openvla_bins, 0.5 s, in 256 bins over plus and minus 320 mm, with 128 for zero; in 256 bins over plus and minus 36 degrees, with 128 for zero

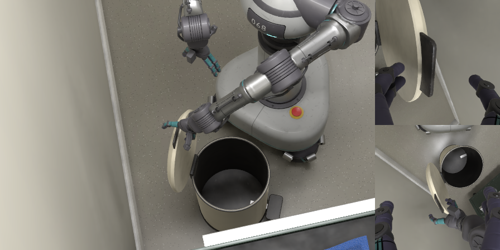R 34 -159 1595, 9 38 92, 83 48 -28, 83, tips 0 -50 96, 8 49 97, -8 49 97. L -30 18 1722, -47 21 86, -85 -37 -37, 63, tips 0 37 96, 8 -37 97, -8 -37 97. Camera 2223, -9 -38 -92

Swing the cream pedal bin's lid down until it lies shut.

128 128 128 128 128 128 255 128 128 128 128 128 128 128 128 128 146 138 140 117 110 135 131 128 126 128 128 131 128 128 131 128
